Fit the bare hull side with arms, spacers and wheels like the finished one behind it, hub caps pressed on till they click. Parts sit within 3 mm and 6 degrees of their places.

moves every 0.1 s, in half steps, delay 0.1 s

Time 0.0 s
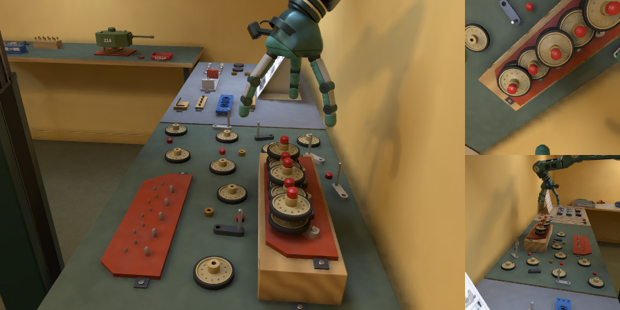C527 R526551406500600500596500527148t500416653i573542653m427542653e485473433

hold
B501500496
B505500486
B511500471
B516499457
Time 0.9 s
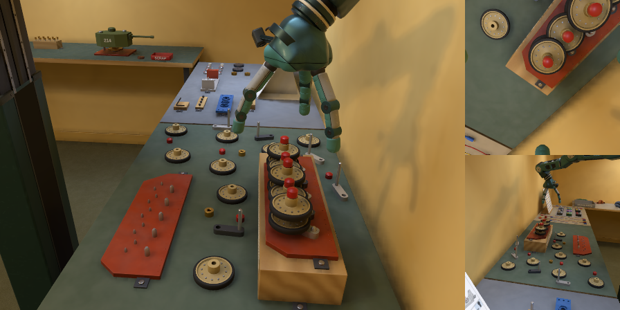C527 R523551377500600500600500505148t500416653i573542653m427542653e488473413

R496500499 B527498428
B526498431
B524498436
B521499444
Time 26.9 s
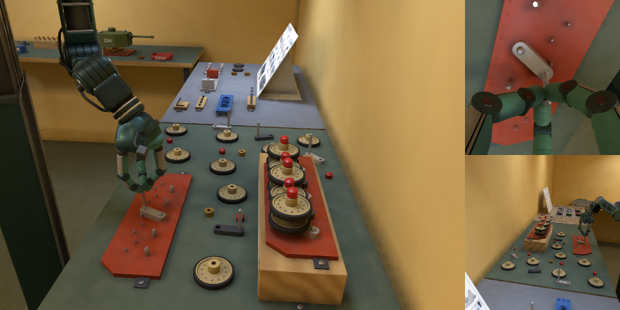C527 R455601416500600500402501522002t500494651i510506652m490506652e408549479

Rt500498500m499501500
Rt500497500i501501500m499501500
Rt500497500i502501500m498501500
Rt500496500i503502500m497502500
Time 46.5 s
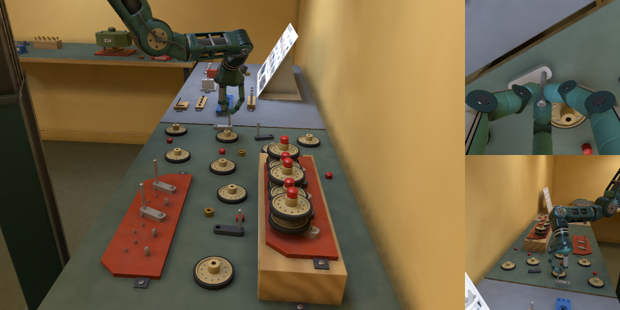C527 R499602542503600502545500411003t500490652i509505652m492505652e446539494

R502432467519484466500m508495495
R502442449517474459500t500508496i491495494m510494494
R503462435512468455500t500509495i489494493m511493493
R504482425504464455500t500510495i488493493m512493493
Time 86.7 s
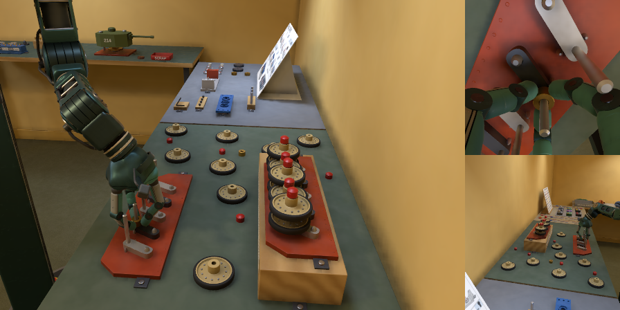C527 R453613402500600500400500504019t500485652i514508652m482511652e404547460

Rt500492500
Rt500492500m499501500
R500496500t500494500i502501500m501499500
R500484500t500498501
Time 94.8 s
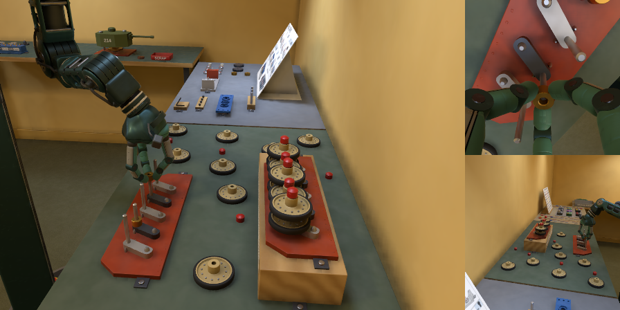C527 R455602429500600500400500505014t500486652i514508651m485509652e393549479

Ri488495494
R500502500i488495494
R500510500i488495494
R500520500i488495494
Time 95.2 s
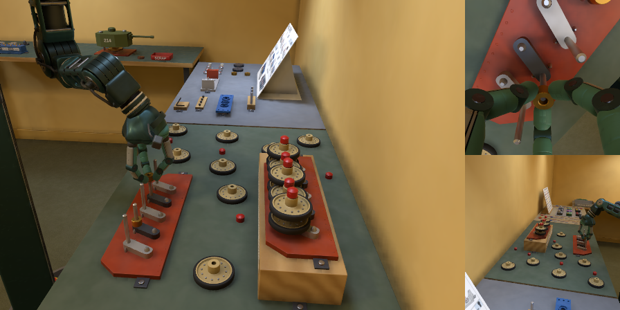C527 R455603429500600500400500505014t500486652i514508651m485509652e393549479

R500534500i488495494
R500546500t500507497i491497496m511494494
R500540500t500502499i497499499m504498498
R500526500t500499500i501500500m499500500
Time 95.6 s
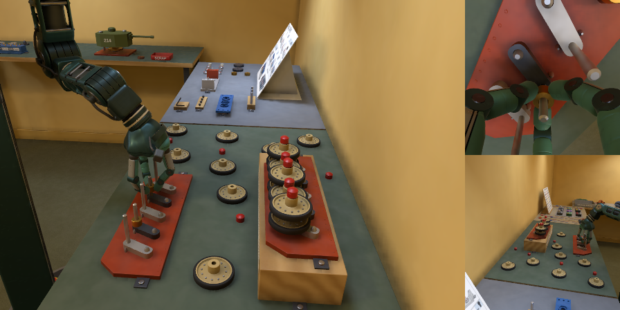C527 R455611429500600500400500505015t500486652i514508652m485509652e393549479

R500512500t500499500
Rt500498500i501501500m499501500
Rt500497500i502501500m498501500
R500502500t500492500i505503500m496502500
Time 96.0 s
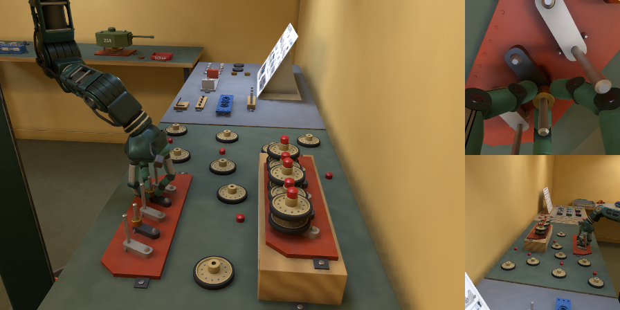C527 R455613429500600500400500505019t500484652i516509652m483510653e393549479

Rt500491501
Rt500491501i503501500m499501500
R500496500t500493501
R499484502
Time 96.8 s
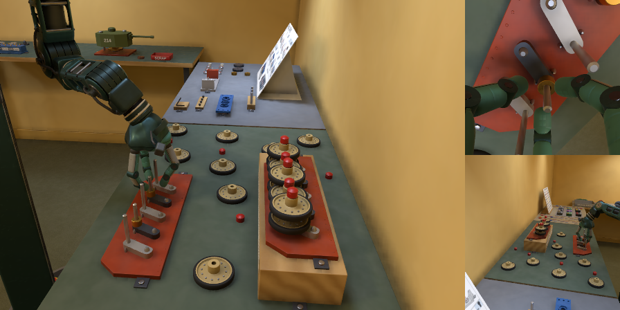C527 R457604430500600500400500504030t500476653i520511652m480512653e394549478

R573488510500492500500
R589498520500490500500
R595500531500490500500
R592498545500488500500
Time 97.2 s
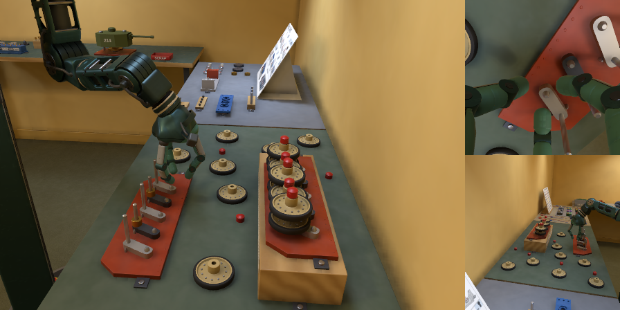C527 R476602434500600500400499497032t500476653i521512653m479512653e404548471

R581498558501488498500
R570500571501488498500
R555500582501488498500
R541500592501488498500
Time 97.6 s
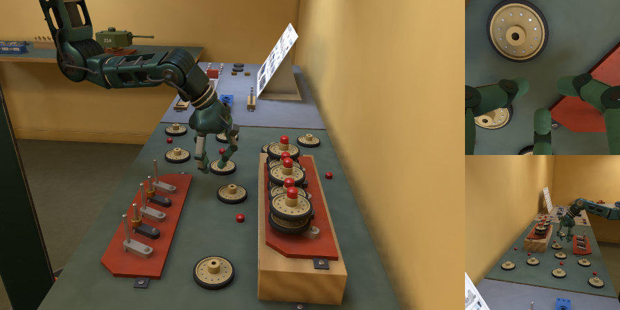C527 R491602449500600500401500488032t500476653i521512653m479512653e412547470

R529504594501488498500
R518512590501490498500
R507520577500492500500
R501524554500494500500
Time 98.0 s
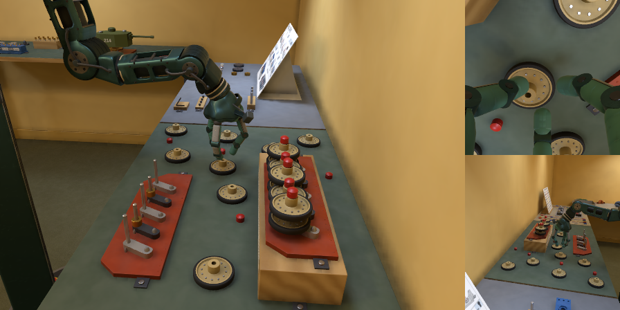C527 R496605469500600499402500480032t500476653i521512653m479512653e413547474

R500520528
R498510510
hold
hold
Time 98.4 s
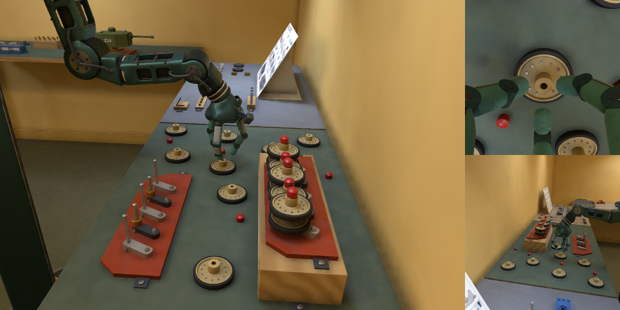C527 R496607472500600499402500479032t500476653i521512653m479512653e413547475

R498510499
R498522499
R498530499
R500530500t500503500i497498500m503499500
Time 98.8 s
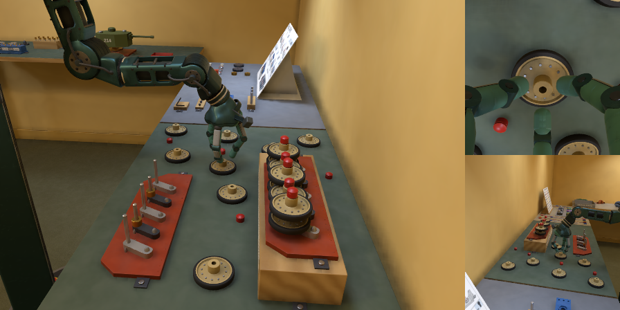C527 R495612472500600499402500479032t500476653i521512653m479512653e413547474

R500520500t500505500i495497500m504497500
R500510500t500505500i495497500
R500504500t500505500i495497500m505497500
R500502500t500505500i495497500m505497500
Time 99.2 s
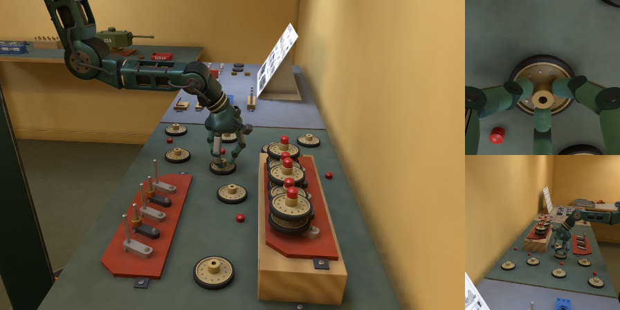C527 R495615472500600499402500479021t500482653i516509653m483510653e413547474

Rt500505500i495497500m502499500
Rt500502499i496498498m504498498
Rt500506496i490494494m510494494
R498498499t500509495i487493492m514492493
R496486494
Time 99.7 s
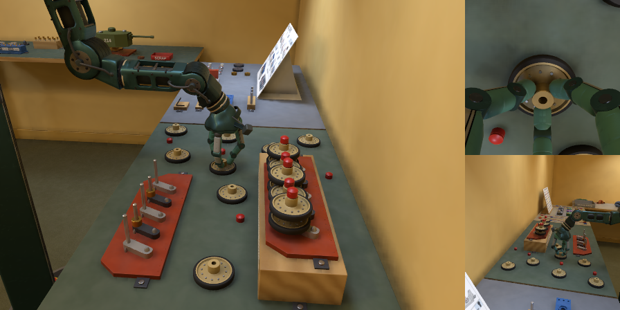C527 R495615472500600499402500479017t500484652i514508653m485509652e413547474

R492468486m512493494
R477444470500502500500
R463426450500506500500t500509496i487493493m512493493
R453422438500506500500t500510495i485492492m514492492
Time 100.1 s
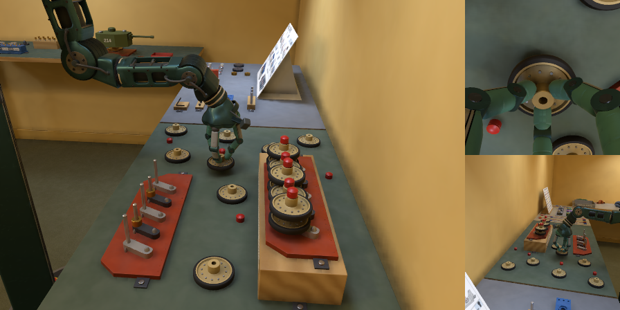C527 R492606467501600499402500480016t500484652i514508653m485508653e408548474

R447428429500506500500t500512494i484491490m516491491
R443440423499508502500i483490490
R440452420501508503500
R438472415501508503500
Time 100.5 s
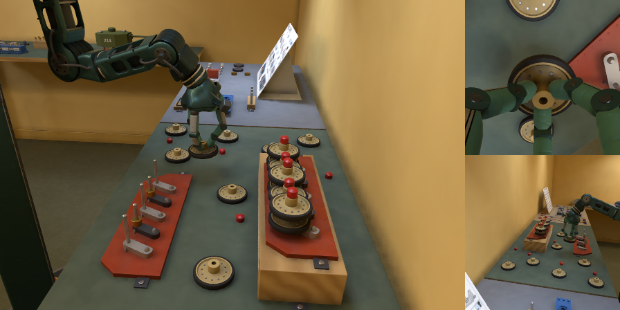C527 R480591452501600500401501486016t500484652i514508653m486508652e402549473

R433492409499510502500
R432500408499510502500
R433500409499508502500
R437500412500508500500
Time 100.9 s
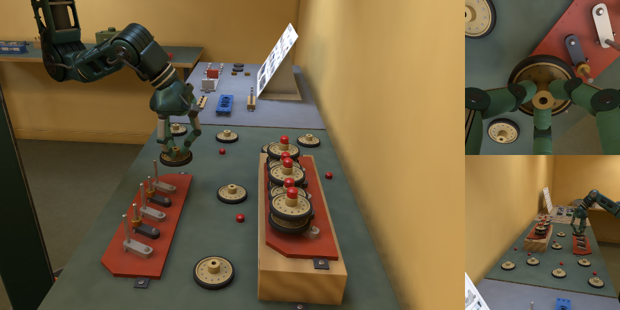C527 R465589432500600501400500493016t500484652i514508653m486508652e400549472

R442502421500508500500
R456508441499506502500
R475514465
R489510483
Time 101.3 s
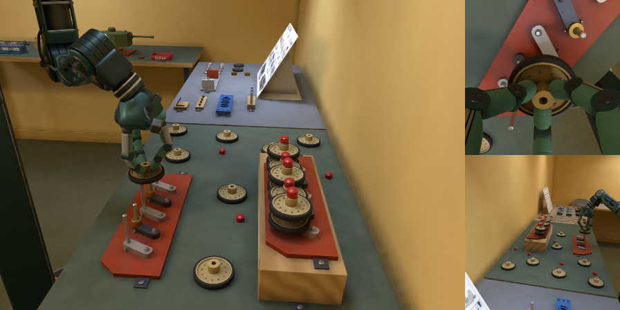C527 R454590417501600501400501498016t500484652i514508653m486508652e401548469

hold
hold
R499500502
hold
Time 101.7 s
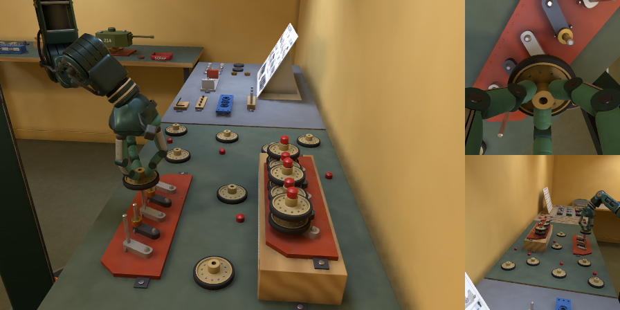C527 R454591416500600500400500497016t500484652i514508653m486508652e401548469

R499504502
R499508502
R499510502
R500512500
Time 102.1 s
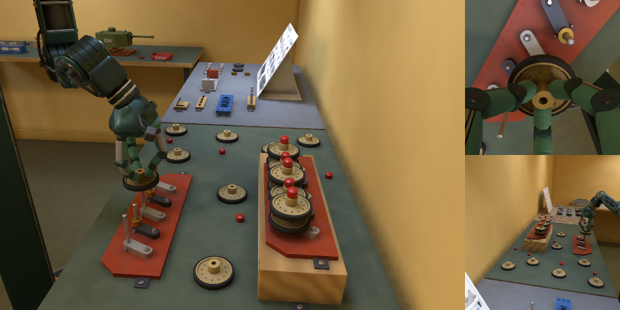C527 R453593416500600501400500498016t500484652i514508653m486508652e400548470

R500516500
R500516500
hold
hold
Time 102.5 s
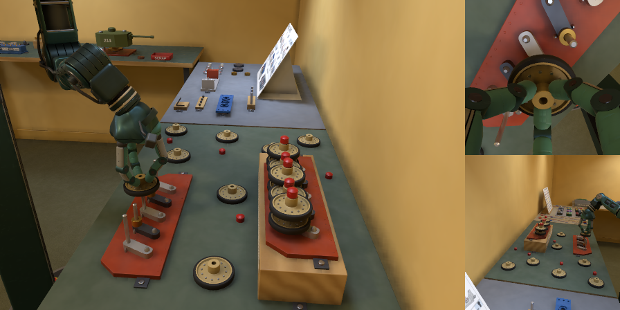C527 R453596416500600501400500498016t500484652i514508653m486508652e400549470

hold
R499506502
R500516500
R500530500
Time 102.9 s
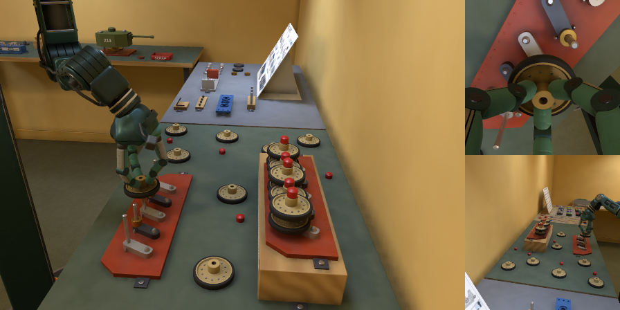C527 R453598416500600501400500498016t500484652i514508653m486508652e400549470

R500540500
R499546502
R500544500t500509496i487492492m513493493
R500532500t500503499i495497498m504498498
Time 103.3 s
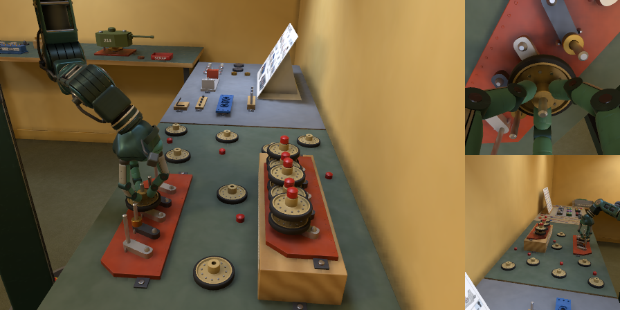C527 R453607416500600501400500498016t500484652i514508653m485508652e400549471

R500518500t500499500i501500500m499500500
R500508500t500499500m499501500
Rt500498500i501501500m499501500
Rt500498500i502501500m498501500
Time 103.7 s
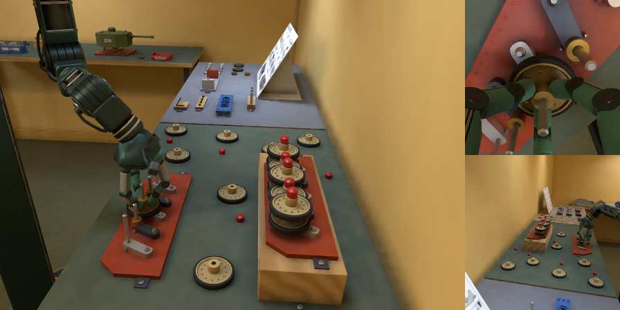C527 R453610416500600500400500498019t500482652i515509653m484509653e400549470

Rt500495500i506503500m496502500
Rt500496500i506504500m496502500
Rt500497500i506504500m496503500
R499498502t500498500m496502500
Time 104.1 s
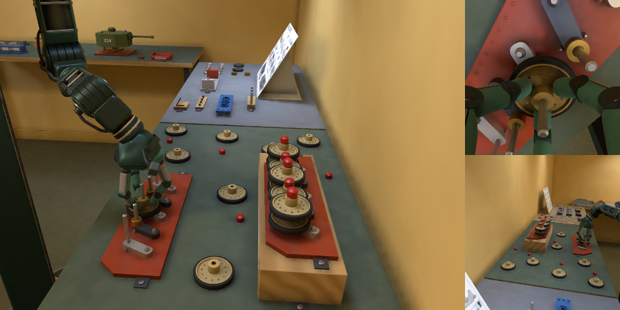C527 R454610416500600500400500498028t500478652i520511652m481511652e400549470

R499484502i503502501
R500464500t500498500
R500440500i499500500
R504428508m501500501
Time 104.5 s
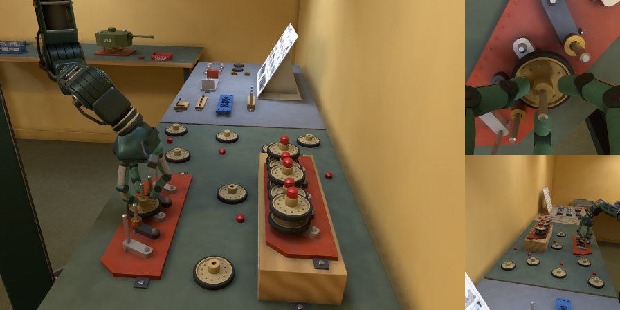C527 R453602416500600500400500498034t500476652i522513653m478513652e400549471

R511438528500496500500m501500500
R521460553500490500500
R531482578500486500500
R540496594500484500500
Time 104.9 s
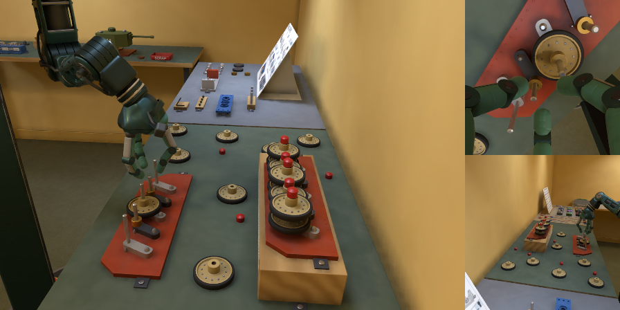C527 R458593427500600500400500491032t500476652i522512652m479512652e398549474

R542500601500484500500
R543500601500482500500
R542502601502482501500
R542502601503482499500
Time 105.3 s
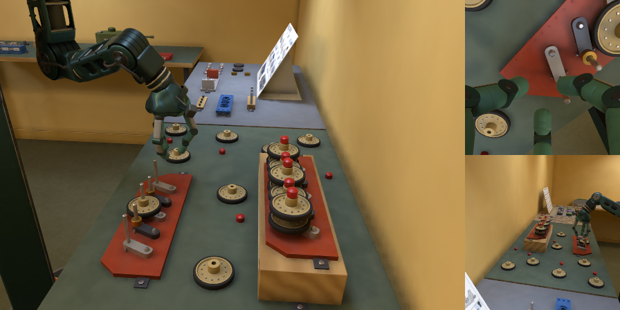C527 R467593449499600499402499478032t500476652i521512652m479512652e394549477

R543500601501482498500
R542500601501482498500
R543500601503482499500
R543500601502484501500
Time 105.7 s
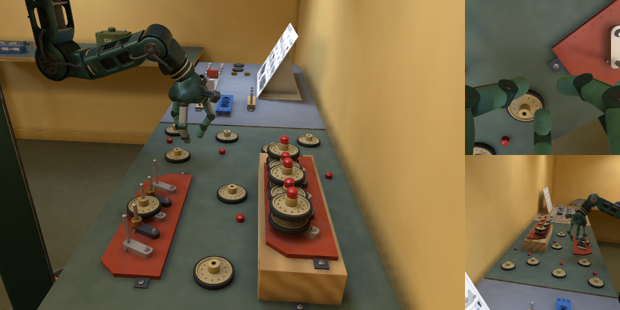C527 R477593472500600499406500465032t500476652i521512652m479512652e396549476

R544500600500484500500
R544502600501482498500
R542502601503482499500
R540506600503482499500
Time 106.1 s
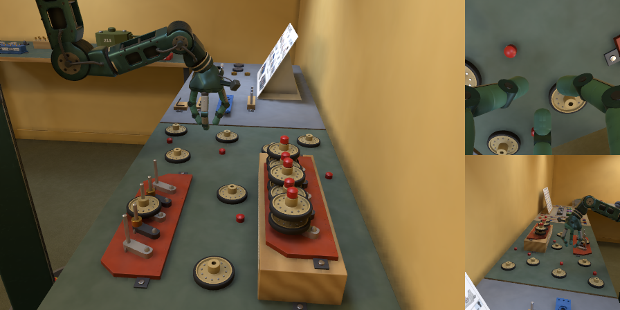C527 R486593494500600499412499453032t500476652i521512652m479512652e406548477

R539522596502482501500
R539538591502484501500
R536552586501486498500
R532556574501488498500
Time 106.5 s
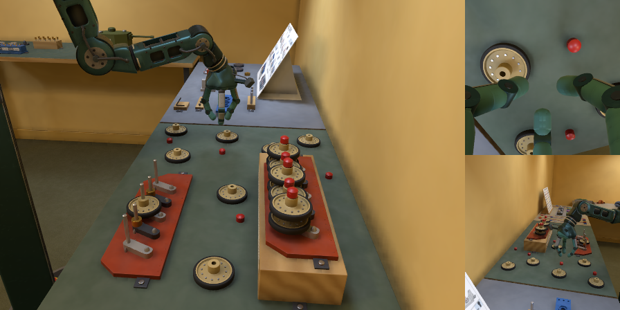C527 R494601515500600499419499442032t500476652i521512652m479512652e418546483

R523546553503490499500
R514528531503494499500
R507514511
hold
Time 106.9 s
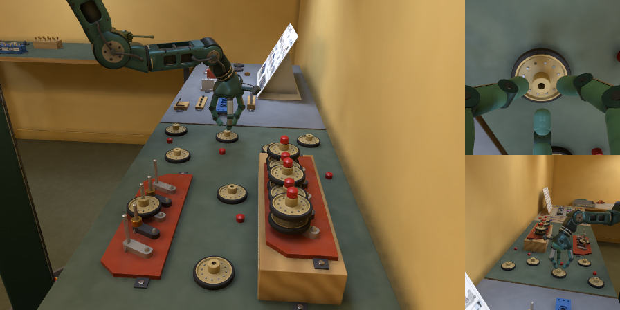C527 R498608523500600499422499438032t500476652i521512652m479512652e424543487

hold
hold
hold
R497510501
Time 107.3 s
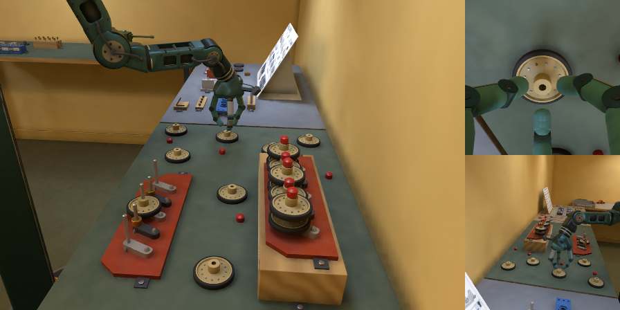C527 R498608523500600500421500438032t500476652i521512652m479512652e423544487

R497522501
R497528501
R500526500t500502500i498499500m502499500
R500520500t500504500i496498500m504498500
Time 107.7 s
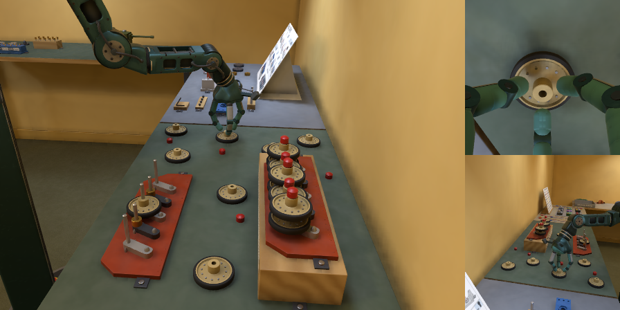C527 R498613523500600500421500438032t500476652i521512652m479512652e424543487

R500510500i496498500
R500504500t500504500i496498500m504498500
Rt500504500i496498500m504498500
Rt500504500i496498500m504498500
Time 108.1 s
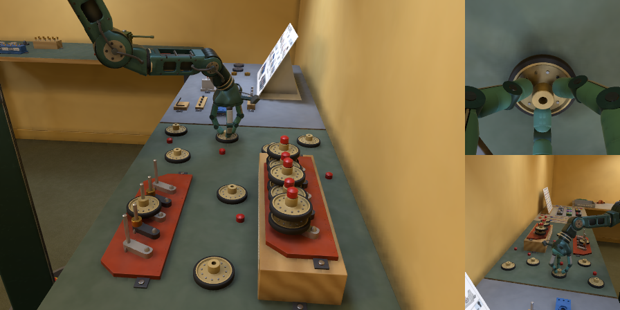C527 R498615523500600500421500438021t500481652i516510652m484509652e424543487

Rt500504500i496497500m504498500
Rt500499500i499500500m501500500
R500498500t500504498i493496497m507496497
R498488495t500509495i487493492m513493492
R494472487500498500500t500513494i483490490m517490490
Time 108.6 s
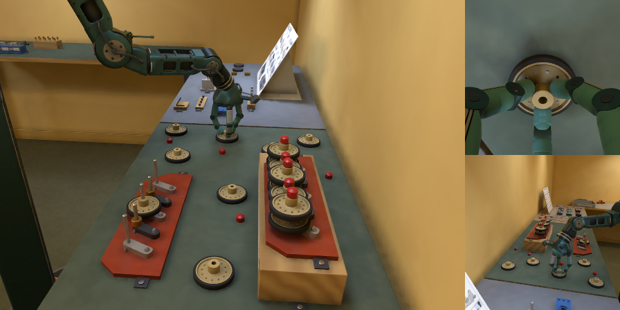C527 R498614523500600500421500438017t500483652i514508653m485509653e424544487

R484448468i485491490
R472428449500496500500i485491491
R464424436500494500500
R461430428
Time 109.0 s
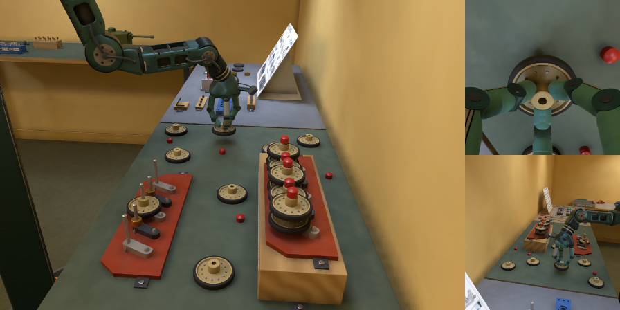C527 R493602514501600500423500436015t500484652i513508652m486508652e415546482

R458438423499496502500
R458450418499494502500
R455470413499492502500
R449488407499492502500
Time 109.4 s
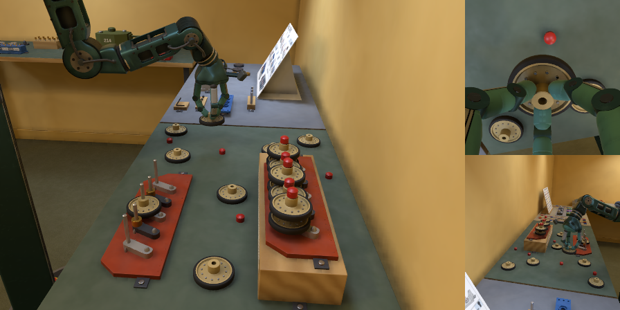C527 R484590497501600500426501433015t500484652i513508652m486508652e406548477

R448496404499492502500
R449500402497494501500
R451500403497494501500
R450500405499492502500
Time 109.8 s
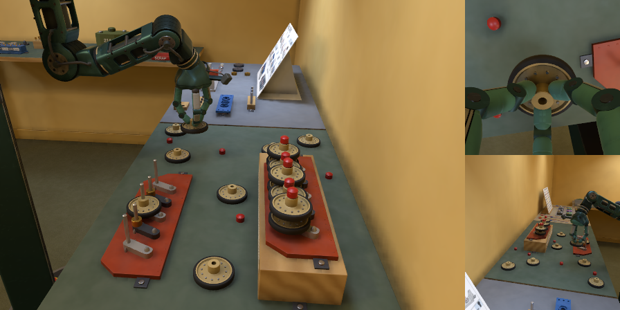C527 R473589476500600500429500429015t500484652i513508652m486508652e397549476

R450500405499492502500
R452502405500494500500
R453502408500494500500
R457502416497494501500
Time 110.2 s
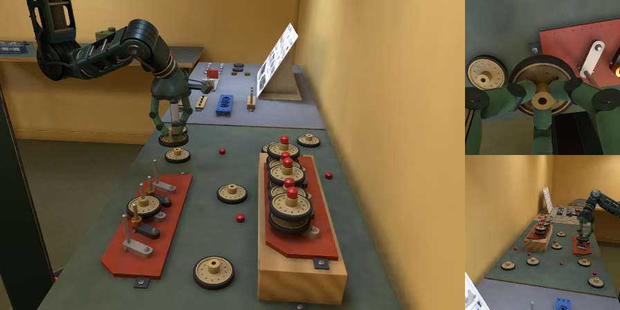C527 R462589456501600501433501426015t500484652i513508652m486508652e396549476

R468508437497494501500
R480514461
R492510482
R500502496499500502500
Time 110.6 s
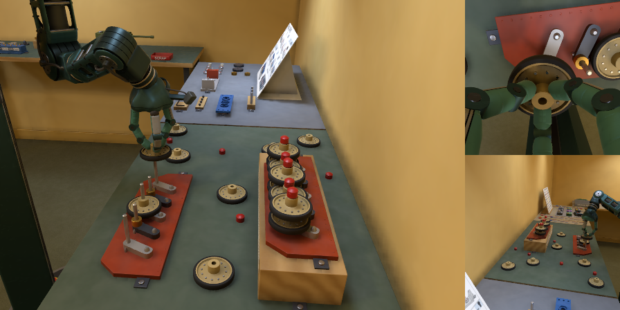C527 R455591444501600500436501423015t500484652i513508652m486508652e397549475

hold
hold
R498504499
R498508499
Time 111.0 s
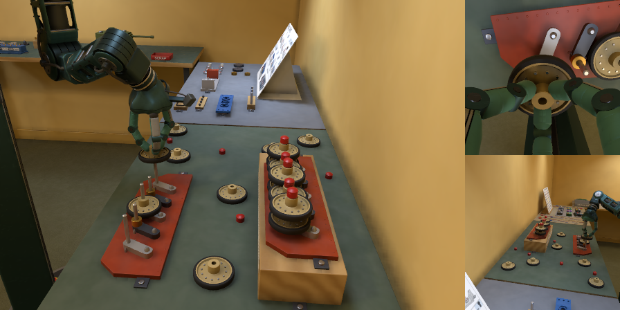C527 R455591444500600500436500423015t500484652i513508652m486508652e398549475

R500512500
R500514500
R499516502
R499514502
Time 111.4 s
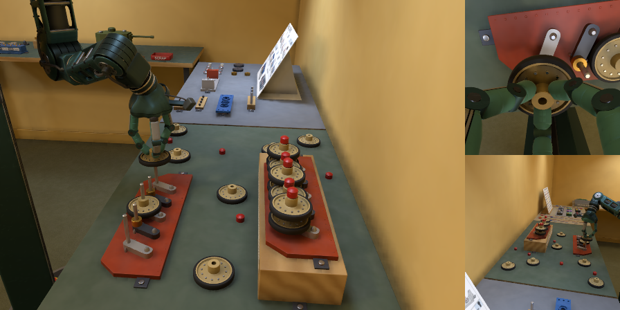C527 R455594443500600500436500423015t500484652i513508652m486508652e397549475

R500508500i486492492m516490490
hold
R500500500
hold
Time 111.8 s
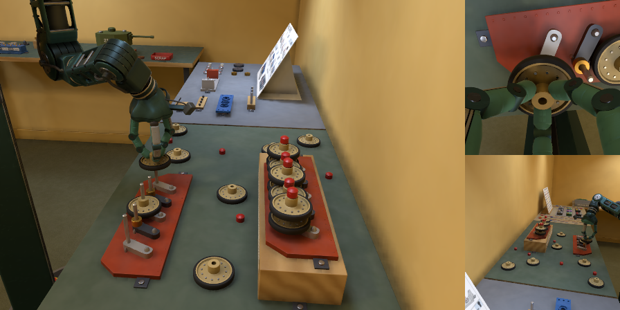C527 R455596444500600500436500423015t500484652i514508652m486508652e397549475

hold
R500506500m516489490
R500516500m516489490
R498530499m516489490
R498540499m516489490
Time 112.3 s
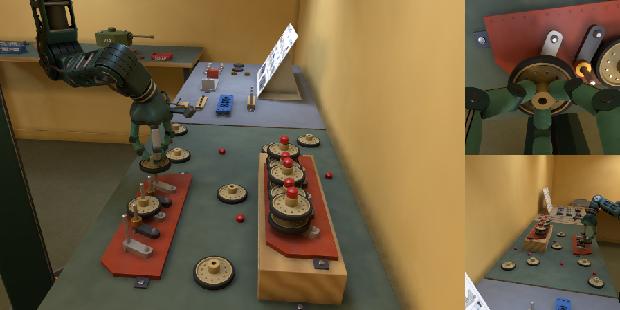C527 R455600443500600500436500423015t500484652i514508652m486508652e397549476

R500544500m516489490
R500544500t500508496i489494494m512492493
R500534500t500503499i496498498m504497498
R500520500t500499500i501500500m499500500
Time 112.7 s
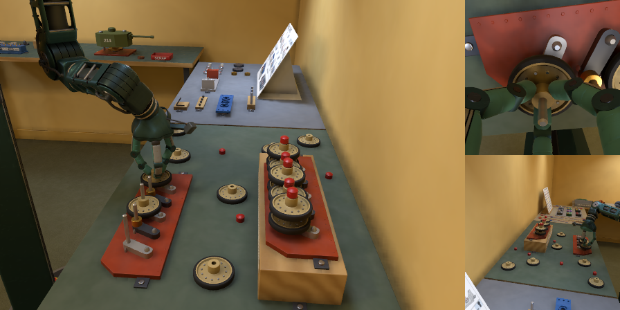C527 R455609443500600500436500423016t500484652i514508652m485508652e396549476

Rt500499500
Rt500498500i501501500m499501500
Rt500498500i502501500m498501500
Rt500496500i503502500m497502500
Rt500498500m497502500
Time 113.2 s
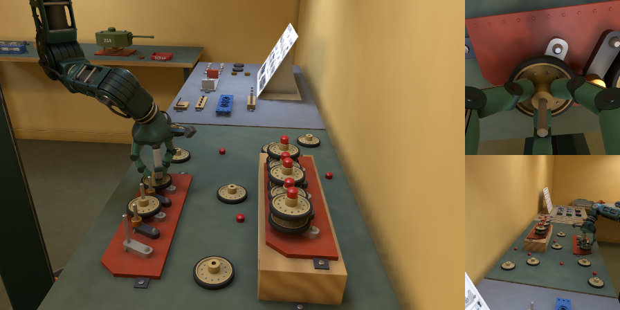C527 R455610443500600500436500423023t500480652i517510652m483510652e396549476

Rm497502500
R500496500
R500484500m499500500
R502474505t500499500i501501500
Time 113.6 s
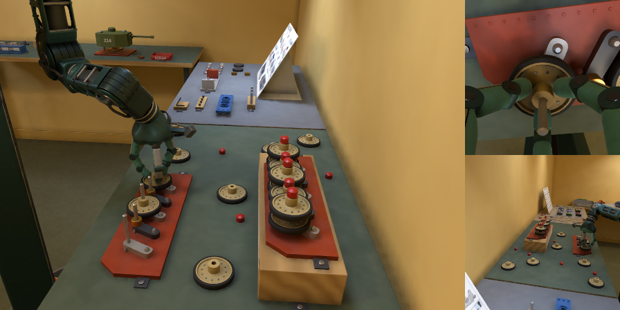C527 R455608443500600500436500423027t500479652i518511652m480511652e396549476

R512474515
R522480532500498500500t500497500i502501500m499501500
R537490556500496500500i502501500
R544498578500496500500
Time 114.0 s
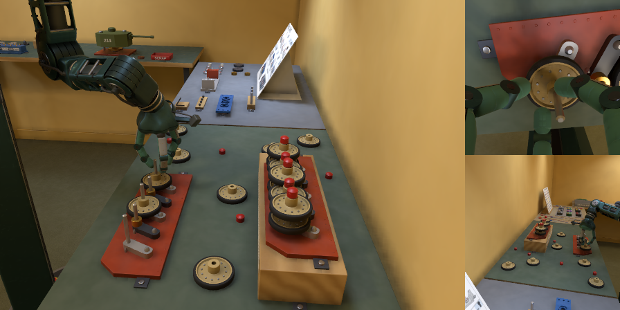C527 R460604451500600500437500423030t500477652i520512652m480512652e396549476

R543502591500496500500
R538500597
R531500601501496498500
R521500604503496499500
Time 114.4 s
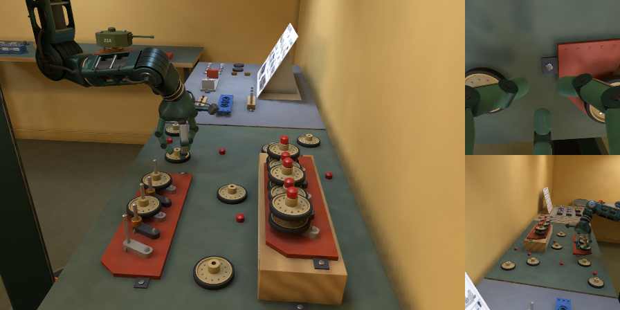C527 R468604471500600499439499421031t500476652i521512652m479512652e395549476

R512500605503496499500
R505500606501496498500
R496502607503496499500
R488502607502496501500
